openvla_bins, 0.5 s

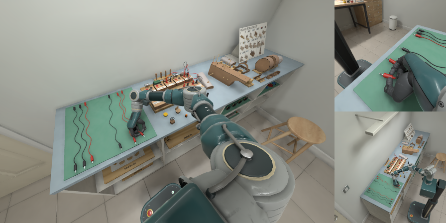R -151 134 653, 39 81 43, -68 57 -46, 0, tips 18 35 105, 19 56 107, 7 44 68, -10 40 60, -21 39 55. Base. Head -36 52. Camera 1398, 0 -62 -79

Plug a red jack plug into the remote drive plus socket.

129 117 114 130 128 128 0 128 128 128 128 128 128 128 129 124 128 129 126 127 129 126 128 128 128 128 128
